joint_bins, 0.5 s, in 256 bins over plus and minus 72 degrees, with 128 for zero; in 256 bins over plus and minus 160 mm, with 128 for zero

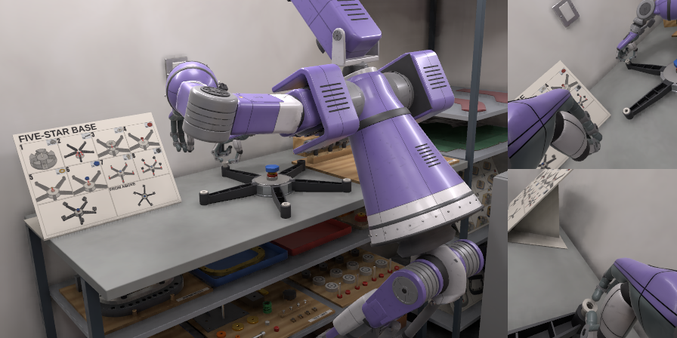R joints 90 8 -43 48 -109 56 153, 684 20 44, -1 27 -96, 68 71 19, 8, tips 17 29 106, 18 62 108, 7 44 67, -10 41 60. L joints 92 107 -49 134 94 -60 19, 380 338 222, 0 0 -100, -97 24 0, 0, tips 14 -41 123, 22 -50 125, 4 -50 125, -13 -51 122. Torso joints 392. Base. Camera -851 1064 582, 76 -58 -29, -62 -79 -4

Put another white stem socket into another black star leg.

127 127 128 126 129 126 126 15 128 128 128 128 128 128 128 128 128 128 128 128 128 128 128 128 128 128 128 0 128 128 128 128 128 128 128 128 128 128 128 128 128 128 128 128
